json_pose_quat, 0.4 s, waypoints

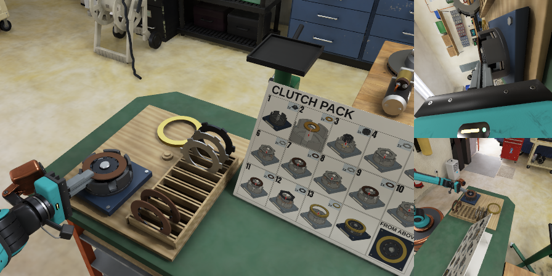R 570 301 986, 99 2 -14, -14 0 -99, 2. Base. Camera 239 -284 1629, 62 44 -65, 57 -82 -1
{"arm": {"position": [0.570, 0.301, 0.986], "rotation": [0.470, -0.538, 0.527, -0.460], "gripper": 0.002}, "base": [0.000, 0.000, 0.000]}

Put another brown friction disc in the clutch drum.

{"arm": {"position": [0.568, 0.300, 0.974], "rotation": [0.488, -0.523, 0.510, -0.478], "gripper": 0.000}}
